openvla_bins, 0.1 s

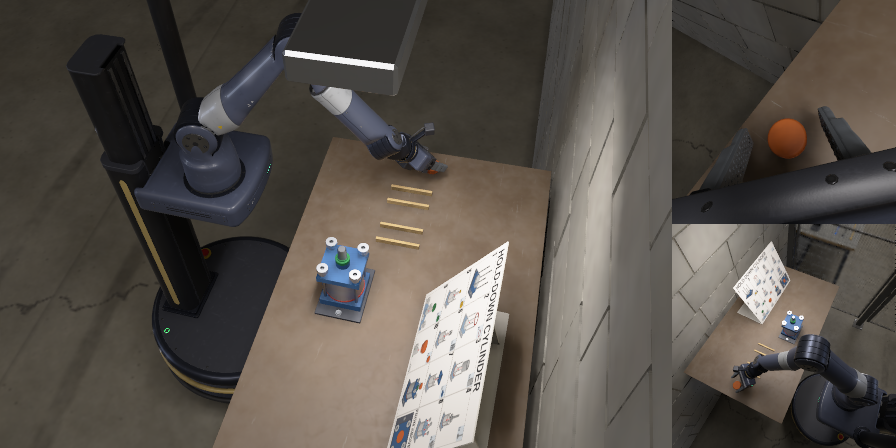R 258 -173 1771, 63 10 77, 55 64 -54, 70. Base. Camera 1345, -5 -62 -78

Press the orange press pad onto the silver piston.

128 131 132 128 128 128 162 128 128 128
